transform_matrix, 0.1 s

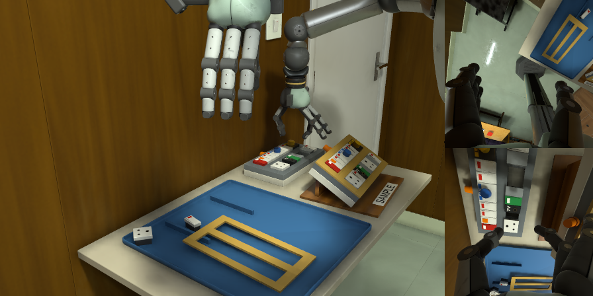R 439 -514 147, 0 -1 -100, -98 19 0, 54, tips 0 -37 145, 23 102 129, 0 35 146, -23 99 132. L 419 245 458, 0 0 -100, 0 -100 0, 126, tips 0 76 145, 23 -74 147, 0 -74 147, -23 -74 147. Base. Camera 279 813 598, 27 -90 -35, -96 -28 -2
right matrix: -0.193 -0.981 -0.004 0.439 -0.981 0.193 -0.006 -0.514 0.006 0.003 -1.000 0.147; gripper: 0.054; thumb: 0.000 -0.037 0.145; index: 0.023 0.102 0.129; middle: 0.000 0.035 0.146; ring: -0.023 0.099 0.132
left matrix: 1.000 0.001 -0.003 0.419 0.001 -1.000 0.002 0.245 -0.003 -0.002 -1.000 0.458; gripper: 0.126; thumb: 0.000 0.076 0.145; index: 0.023 -0.074 0.147; middle: 0.000 -0.074 0.147; ring: -0.023 -0.074 0.147
base: 0.000 0.000 0.000

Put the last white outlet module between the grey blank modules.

right matrix: -0.214 -0.977 -0.008 0.427 -0.977 0.214 0.007 -0.455 -0.005 0.009 -1.000 0.152; thumb: 0.000 -0.036 0.145; middle: 0.000 0.035 0.147; ring: -0.023 0.102 0.129
left matrix: 1.000 0.001 -0.003 0.418 0.001 -1.000 0.002 0.245 -0.003 -0.002 -1.000 0.457
